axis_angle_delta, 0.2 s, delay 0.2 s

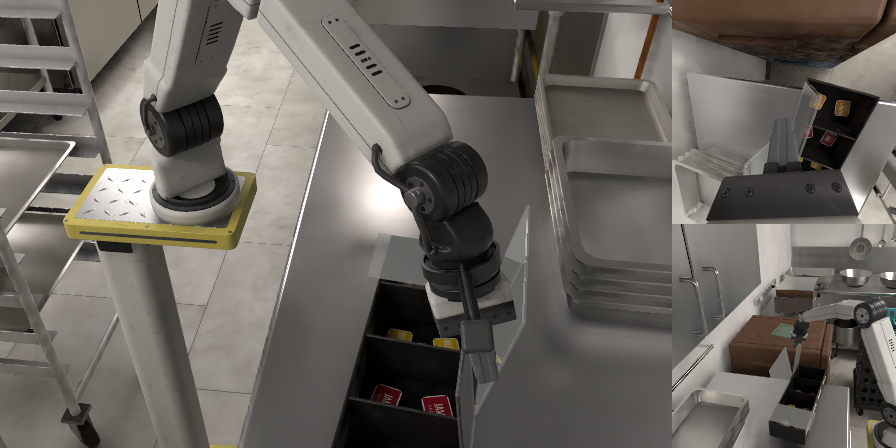R 515 -377 1136, 28 -26 -92, -94 -24 -22, 0. Camera 431 -791 1640, -10 77 -63, 99 12 -1

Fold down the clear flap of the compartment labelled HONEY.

position: -8.4 1.1 -3.8; rotation: 0.20 0.21 -0.96 6.1; gripper: 0.0
